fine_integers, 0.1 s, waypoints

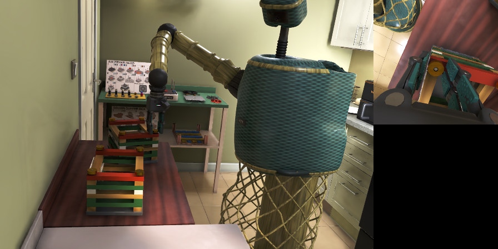R 527 -198 164, 0 0 -100, 100 1 0, 37. Base. Camera 990 1165 626, -40 -87 -29, -92 39 9
52686,-19836,16400,-22109,-22268,-37,3706,0,0,0

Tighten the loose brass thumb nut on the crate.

52708,-19696,16473,-14222,-27998,-84,3708,0,4,-2
